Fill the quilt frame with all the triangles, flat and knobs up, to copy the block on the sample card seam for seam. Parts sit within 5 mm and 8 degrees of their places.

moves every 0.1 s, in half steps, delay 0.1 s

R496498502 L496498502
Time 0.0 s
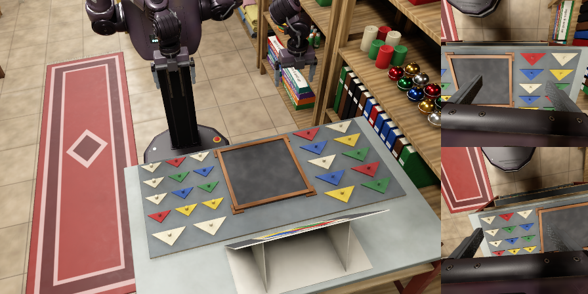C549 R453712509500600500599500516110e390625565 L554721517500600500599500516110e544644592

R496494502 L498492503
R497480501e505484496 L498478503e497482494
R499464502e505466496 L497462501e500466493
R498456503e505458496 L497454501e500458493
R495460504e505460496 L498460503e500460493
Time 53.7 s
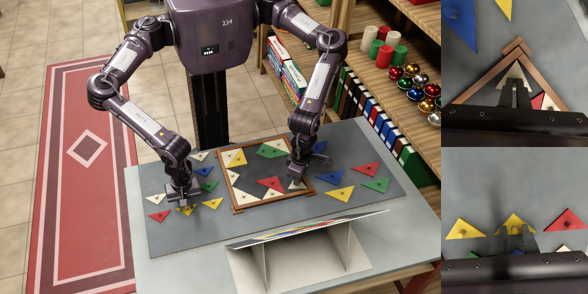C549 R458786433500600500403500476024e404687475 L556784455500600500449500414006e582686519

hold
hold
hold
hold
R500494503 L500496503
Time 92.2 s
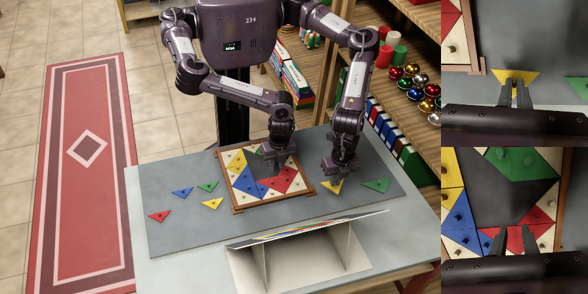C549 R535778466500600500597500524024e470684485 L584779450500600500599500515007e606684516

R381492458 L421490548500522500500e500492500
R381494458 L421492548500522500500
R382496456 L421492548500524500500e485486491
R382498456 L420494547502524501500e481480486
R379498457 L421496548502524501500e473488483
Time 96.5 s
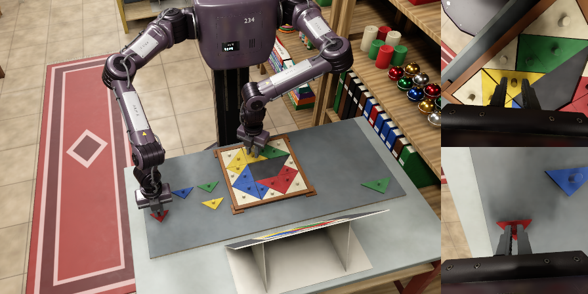C549 R435784427500600500597500524008e414682492 L518783489500600500586500448024e583684505

R549476523499454502500 L557480483500488500500e544482515
R576484532500430500500 L589488473500482500500
R595486539502410501500 L611490467500478500500
R604488545502400501500 L623492463500474500500
R606488549500396500500e535492484 L627492461500474500500
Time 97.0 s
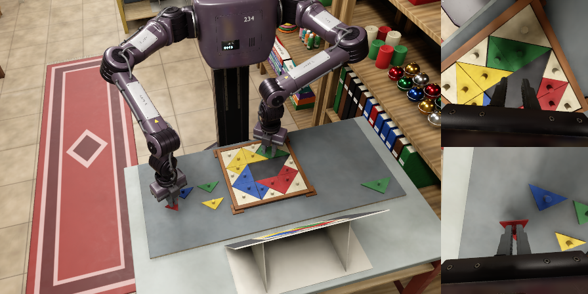C549 R450778434499600500573500569006e416675491 L536777484500600500592500460024e598679511

R606490549500394500500e540492485 L627494461500474500500e562492545
R608492550501394498500e557484479 L628496459500474500500e551492543
R609494548501394498500 L628498459500474500500e539496536
R607498547500394500500 L630502460498472499500e532502531
R608500550500394500500 L629502462498472499500e521504522
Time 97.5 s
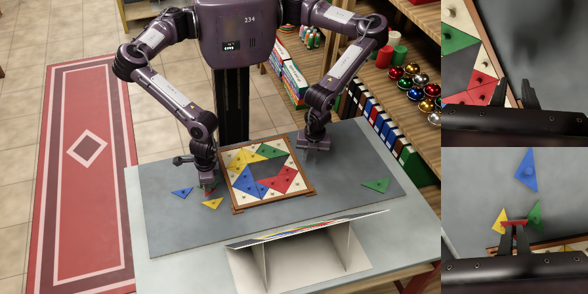C549 R480776446500600500480500598006e428670487 L571776472500600501599501484024e614677524

R609498548500394500500 L627504461500474500500e512506512
R606502549500392500500 L627504458498474499500e502508501
R605504547500394500500 L624506461499474497500
R599506544501400498500 L619508463499476497500
R588506540501410498500 L607508467498478499500
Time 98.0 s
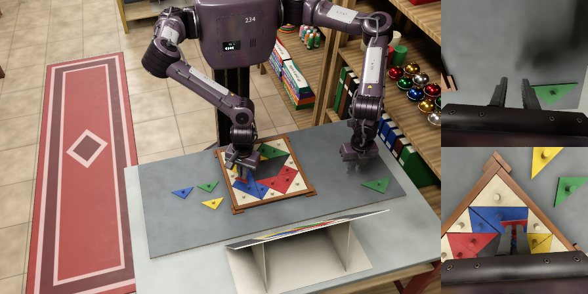C549 R510777459499600500406499534006e452666484 L607778460500600500600500510024e618679528

R567508532500430500500 L579508474498482499500
R546508521500452500500 L554508481501488498500
R520506513501476498500 L524504491501494498500
L503498499498498499500
R496498502498500499500
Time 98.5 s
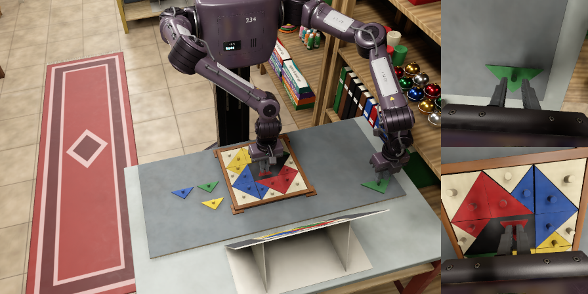C549 R527779466499600500403499477006e468666487 L628781453499600501597500524024e612684522

hold
R501498503500500500507
hold
hold
hold
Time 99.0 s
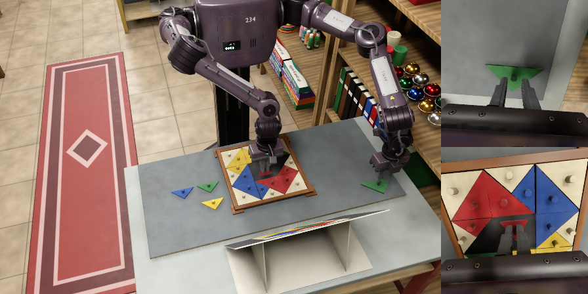C549 R527779467500600500403500476006e468666487 L628781453500600500597500524024e613684522

hold
R495498501 L495496504
R493498500 L494496506
hold
hold
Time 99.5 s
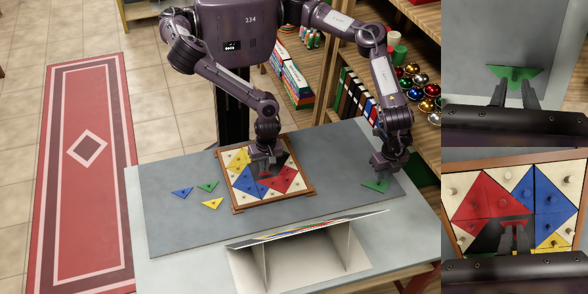C549 R527779466500600500403500476006e468666486 L627780454500600500597500524024e613684523

hold
R498510503 L498506503
R498522503 L498516503
R499524502 L496518502
R497518501e499526495 L496516502
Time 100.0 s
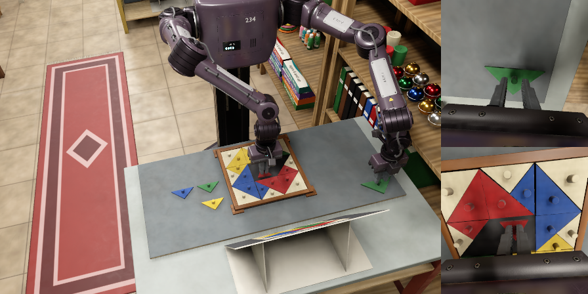C549 R527782467500600500403500476006e468667486 L627783454500600500597500524024e613685522

R498508499e499528495 L498512503
R501502498e498520496 L498508503
R500502500 L498504503
R499502502500498500518 L497502505500500500483
hold
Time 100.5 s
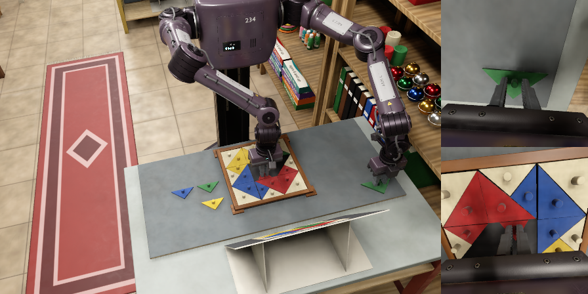C549 R527785466500600500403500476006e468672485 L627786454500600500597500524024e612687522

hold
hold
hold
hold
R496496502 L498494503
R496478502 L498476503498500499497
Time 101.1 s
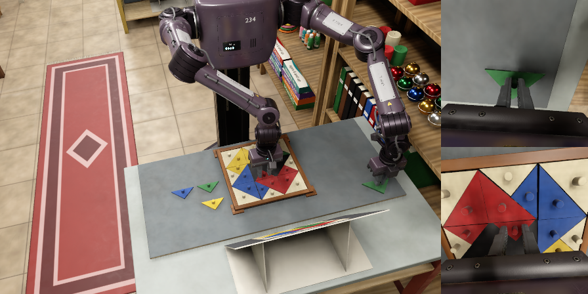C549 R527785466500600500403500476024e468672485 L627786454500600500597500524009e612687522

R495460501 L492458505498502499497
R478464498 L472462511500520500500e504470505
R453478492 L446476519501540498500
R428486487 L418482527501560498500
R412490484 L399484532500576500500
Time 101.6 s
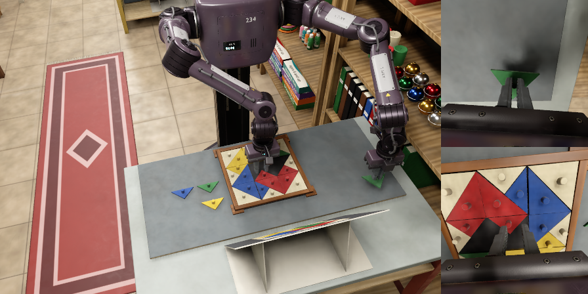C549 R522778465500600500403499475024e462667485 L621779455500600500600500509007e615680525

R404492484e419498498 L388486537502586501500
R400492483e410506501 L384488540502590501500
R398496482e410514506 L383492539500592500500
R397500481e416514512 L381494538500592500500
R398502482 L381496537502592501500
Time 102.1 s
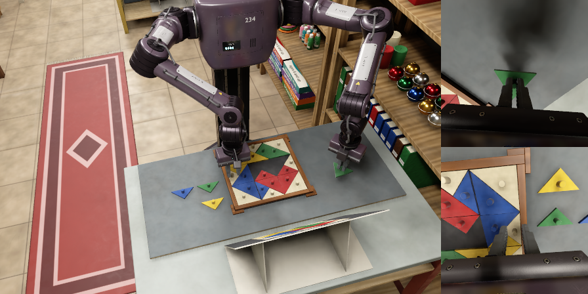C549 R497776460500600500403500476024e438666485 L591776465500600500575500434006e616673527

R398502482e424514521 L383498539502592501500e458480465
R400504483e422526525 L383500539500592500500e451480461
R398508482e429528527 L383502539500590500500e445486459
R405510482e441520527 L389506535502586501500e441492459
R415512486e451526526 L401508531500578500500e441494462
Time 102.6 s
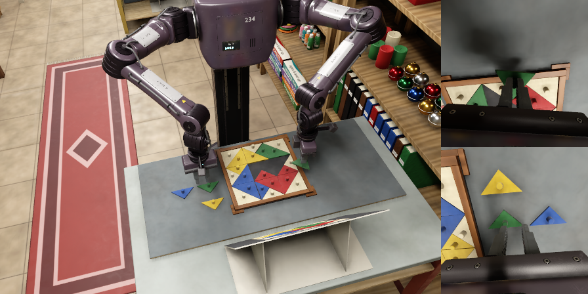C549 R469777454500600500403500475024e416671492 L559777475501600500496500400006e605668518

R435510488 L423510526499560502500e448498470
R456510492 L448510520501540503500
R480504497 L477504511501520503500
R496500502 L495500504500506500500
hold
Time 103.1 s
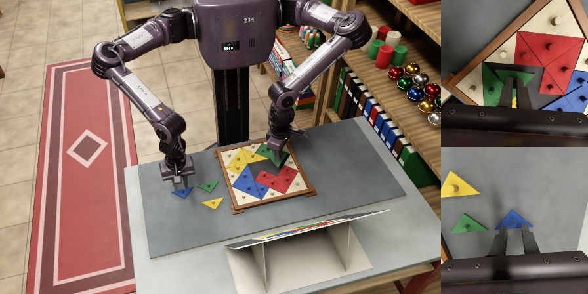C549 R453781451500600500403500475024e407675497 L540779480500600500449500414006e594667511

hold
L501498503499500502507
hold
R503498502
R506498501
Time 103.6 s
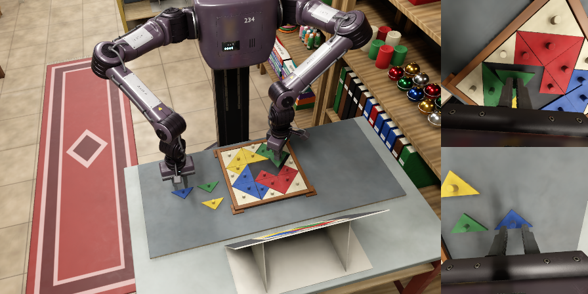C549 R453781451500600500403500476024e407675497 L540779480500600500448500414006e594667511

hold
hold
hold
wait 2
R503506502 L502512501
R503514502 L504524500
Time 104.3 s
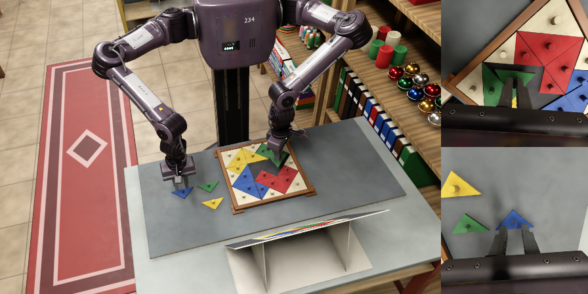C549 R453781451500600500403500476024e407675497 L541779480500600500448500414006e594667511

R502518501 L504524500
R501516503 L503516502
R501512505 L506508506
R501508503 L508504510
R502506501 L506502509
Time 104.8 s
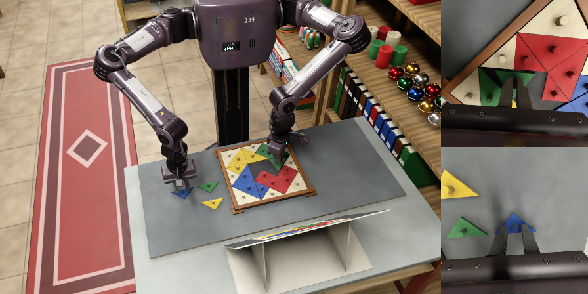C549 R453785451500600500403500476024e408677496 L542784480500600500448500414006e594670511

R501504503498500499483 L504502505500500500518
R501500503 L502502501
hold
hold
hold
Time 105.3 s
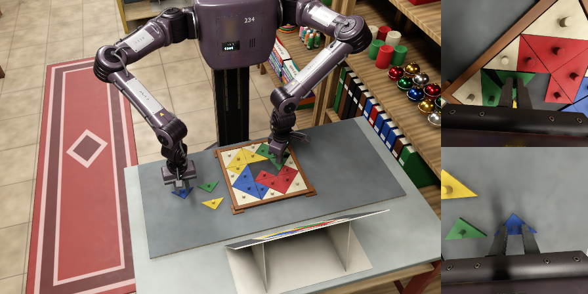C549 R453786451500600499403500476024e408678496 L542785481500600500448500414006e594671511

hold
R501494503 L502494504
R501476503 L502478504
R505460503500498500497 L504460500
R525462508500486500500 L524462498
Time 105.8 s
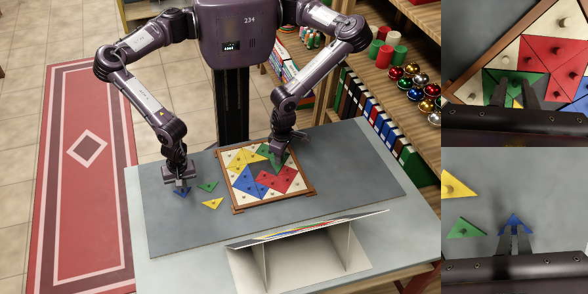C549 R453784451500600500403500476009e407677497 L542783481500600500448500414024e595669511

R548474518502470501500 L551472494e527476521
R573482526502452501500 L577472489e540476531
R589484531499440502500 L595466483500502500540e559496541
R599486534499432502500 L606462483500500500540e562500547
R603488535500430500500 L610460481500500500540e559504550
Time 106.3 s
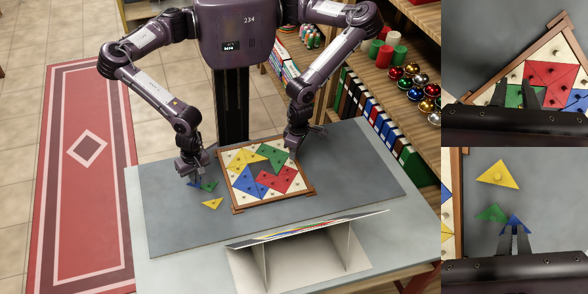C549 R468778456500600500417500444008e414672493 L558774478500600500448500415024e606664519

R605492536501428498500 L610458481500500500540e549506546
R605496536501428498500 L610460481501500498540e538496542
R605500536500428500500 L610458481501500498540e526486537
R603502535500430500500 L609460482500500500540e517486529
R597504533500434500500 L603460481500500500536
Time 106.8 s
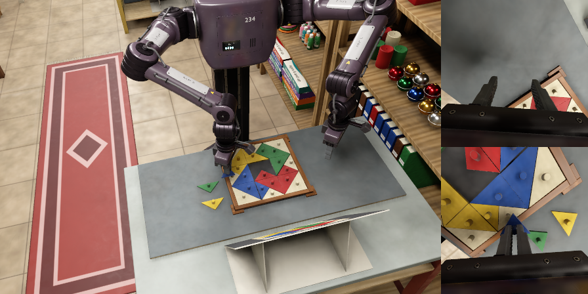C549 R497776465500600500472500404007e436669485 L588763472500600500448500415064e619663533

R586508532500440500500 L592464484
R565510523501452498500 L571472487
R543510514499468497500 L546480493
R521506508499484497500 L521486496
hold
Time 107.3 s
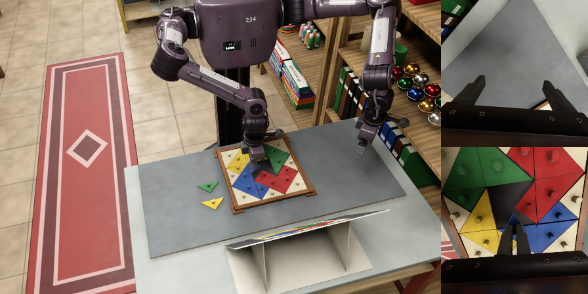C549 R519779472500600500522500402006e456669484 L611755468499600501448500415100e622660538

R496498502500500500500
hold
hold
hold
L499500502
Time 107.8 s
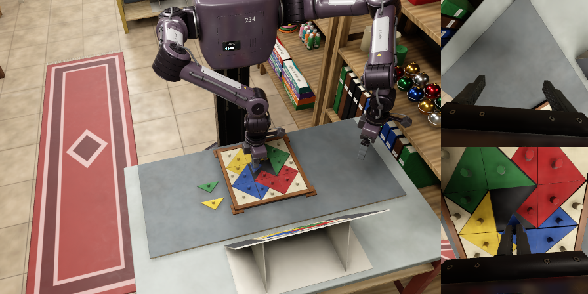C549 R519779472500600500524500403006e457670484 L612754468500600500448500415100e622660538

R495500501 L500500500
hold
hold
hold
R499510502
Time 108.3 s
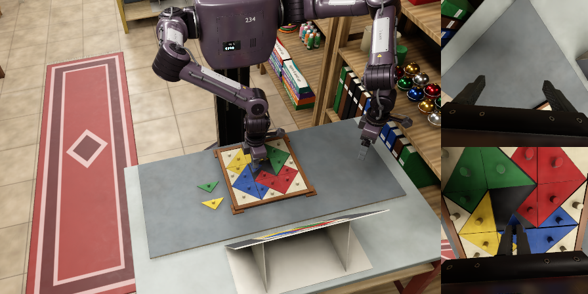C549 R519779472500600500524500403006e456670484 L612754467500600501448500415100e621660538

R498522503500498500500
R496524502
R497518501 L496498502
R497510498
R495502497
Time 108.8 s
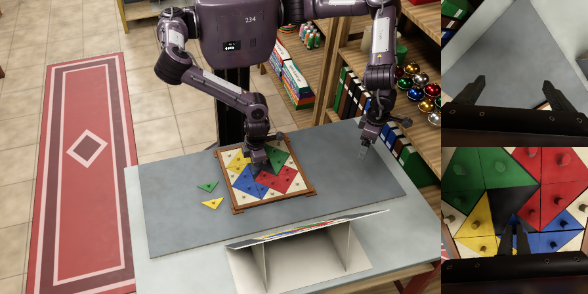C549 R519784472500600500524500403006e458673483 L612755467500600500448500415100e621660538

R497500498
R497502501500500500518
hold
hold
hold
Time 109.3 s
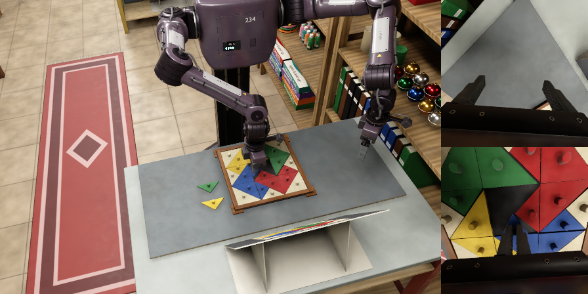C549 R519785472500600500525500403006e458673483 L612754467500600500448500415100e621660538

hold
hold
R497494501
R499478502
R496460500498504499500
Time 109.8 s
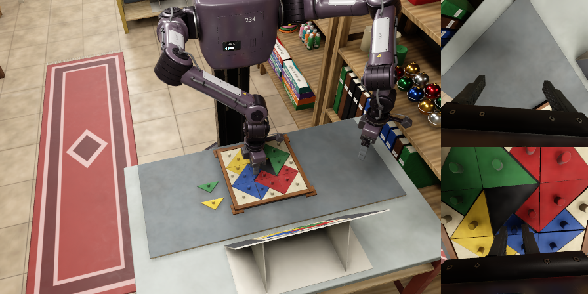C549 R518784472500600500524500403024e458673483 L612755467500600500448500415100e621661538

R481464489498518499500
R466476475500538500500e474490500
R450484460500558500500
R436488447500572500500
R429494440501582498500
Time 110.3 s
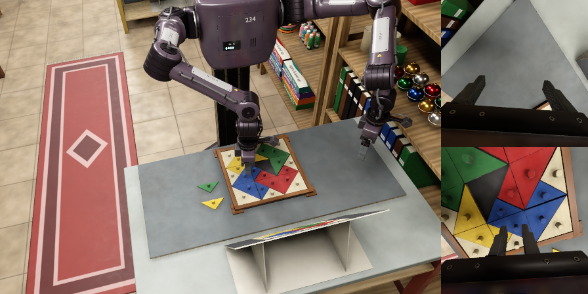C549 R510777464500600499490499400024e450669484 L612754467500600500448500415100e621660538

R427496439500586500500
R426500441500588500500
R427506439500586500500
R430510441500582500500
R436512447498574499500
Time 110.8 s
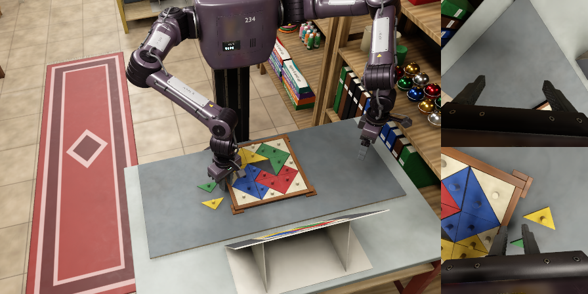C549 R491777447500600500420500440024e436674484 L612754467500600500448500415100e622660538

R450514460497558501500
R466514475499540502500
R482508487500520500500
hold
hold
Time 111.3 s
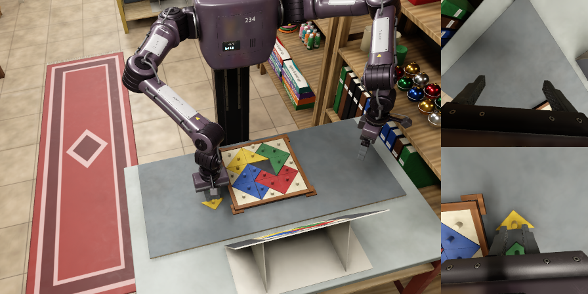C549 R481781438500600500403500476024e431680485 L612754467500600500448500415100e622660538

hold
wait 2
R499512502
R499526502
R498526503
R498518503500500500483
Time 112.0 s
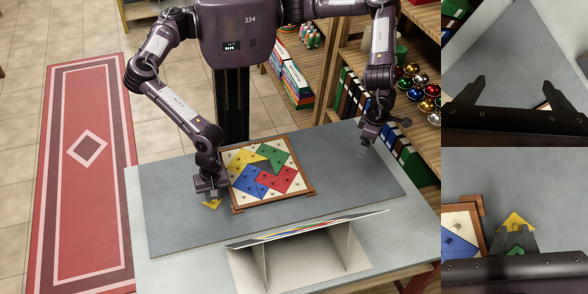C549 R481783439500600500403500475024e432681485 L612754467500600500448500415100e622660538

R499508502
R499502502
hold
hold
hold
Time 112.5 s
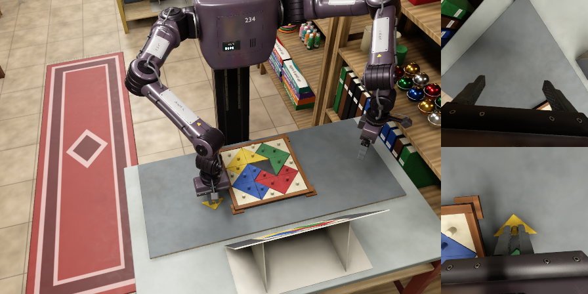C549 R481786438500600500403500475011e433683485 L612754467500600500448500415100e622660538

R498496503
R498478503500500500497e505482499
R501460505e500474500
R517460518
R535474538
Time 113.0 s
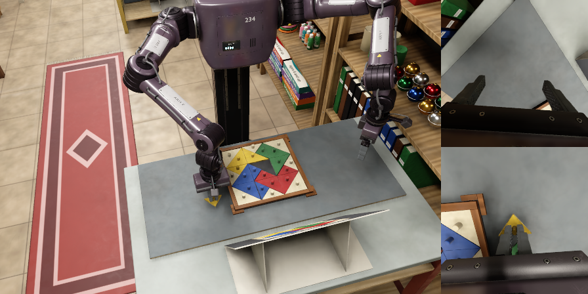C549 R482781439500600500403500475009e432679485 L612755467500600500448500415100e622660538

R555482555
R569484568
R580486577
R584492582
R583498583
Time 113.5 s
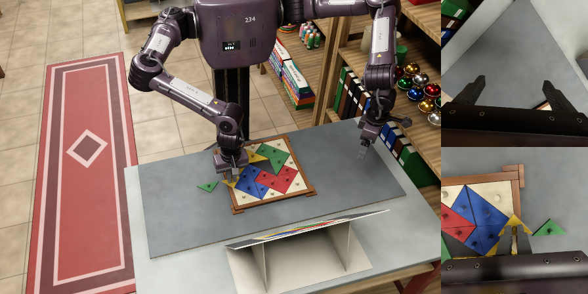C549 R500776456500600500403500475008e436678484 L612754467500600500448500415100e622660538

R582502581
R578504576e564508495
R569508571
R553510556
R535512538
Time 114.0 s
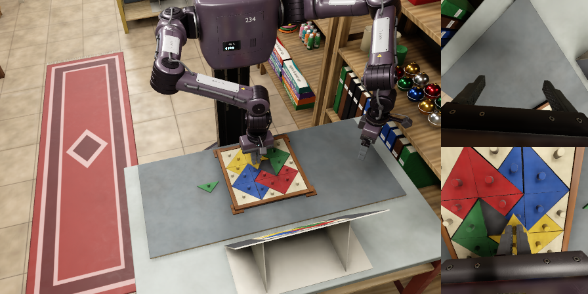C549 R522778477500600500403500475007e452680482 L612755467500600500448500415100e621661538

R516506519
hold
hold
hold
R499512502
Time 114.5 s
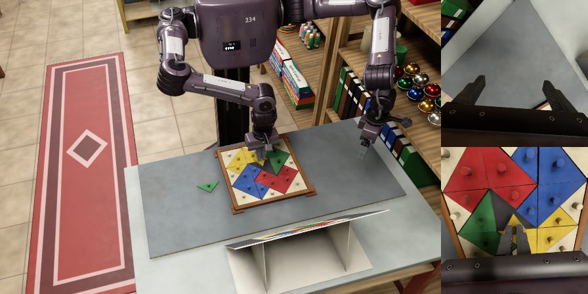C549 R525779480500600500403500475006e457682483 L612754467500600500448500415100e621660538

R499522502498502499500
R497522501
R497516501500500500500
R493510503
R490504505
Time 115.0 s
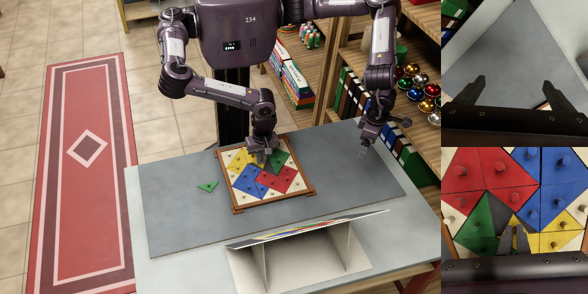C549 R525784480500600500403500476006e457685483 L612755467500600500448500415100e621660538

R491502504
R495502501500500500518
hold
hold
hold
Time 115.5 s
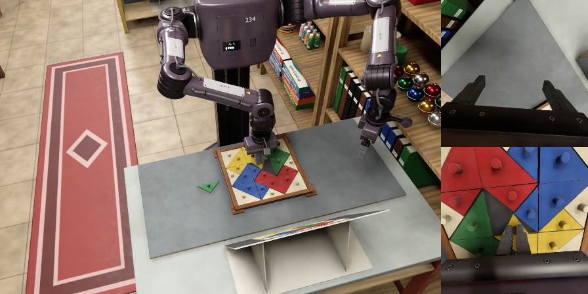C549 R524785480500600500403500476009e457685483 L612754468500600500448500415100e621660538

hold
hold
R499494502
R499478502
R493460500
R473462491
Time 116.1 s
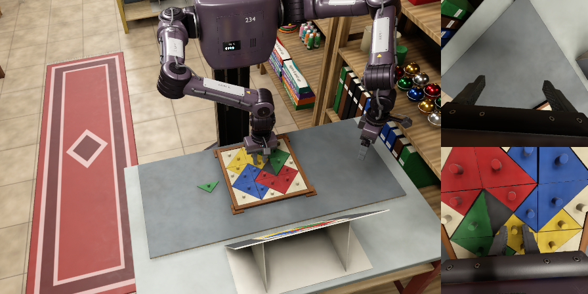C549 R524783480500600500403500476024e456684483 L612755467500600500448500415100e621660538

R446474477
R420484463
R400490453e413480508
R389496448e412482514
R384500448
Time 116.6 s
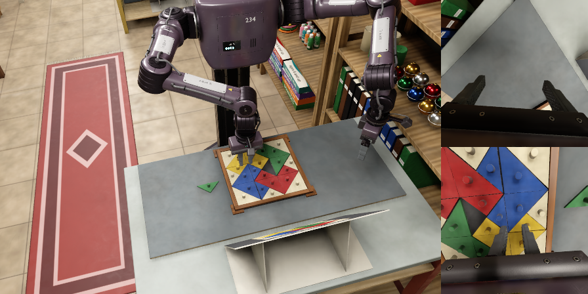C549 R508776472500600500403500476024e440679483 L612755467500600500448500415100e621661538

R389508448
R399514455
R421516464
R445516476
R471510489
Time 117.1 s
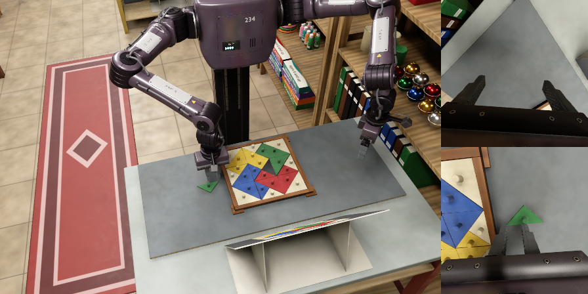C549 R480779459500600500403500476024e420678489 L612754467500600500448500415100e621660538

R492502498
hold
hold
hold
hold
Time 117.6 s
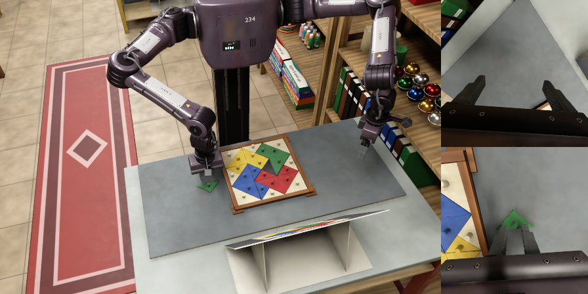C549 R476781457500600500403500476024e418679490 L612754467500600500448500415100e621660538

R499512502
R499526502
R499526502
R499518502498500499483
R499510502
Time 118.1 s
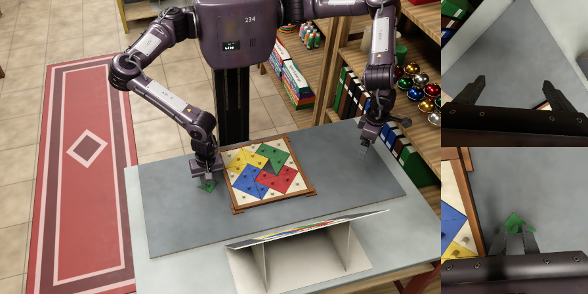C549 R477785457500600500403500476024e419681489 L612754467500600500448500415100e621660538

hold
hold
hold
hold
R499496502
R499478502500500500497
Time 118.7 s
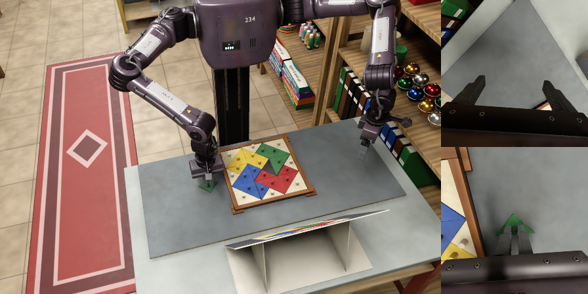C549 R477786457500600499403500476010e419682489 L612754467500600500448500415100e621660538

R502460504500504500497e502478501
R522462511500520500500 Le494498494
R545472518500538500500
R571480525500556500500
R589486531500572500500
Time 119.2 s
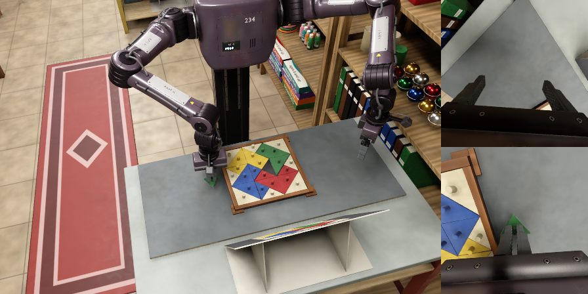C549 R482779459500600499400500491007e421678489 L612754467500600500448500415100e621660538

R602488532500582500500e581504475
R606492537500586500500e593492477
R606494537500588500500e599496483
R605498536501588498500e600498490
R599504534499584497500e597506498
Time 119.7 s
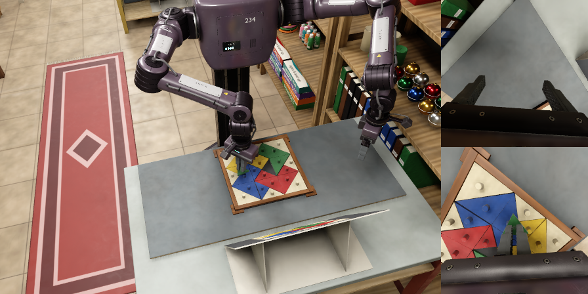C549 R510776467499600500422500562006e443679483 L612754467500600500448500415100e621660538

R589508531498576499500e590508503 Le497508493
R569512526500558500500e571510506
R546510516500540500500e549516504
R523504509499522497500e522510502
Re508506498
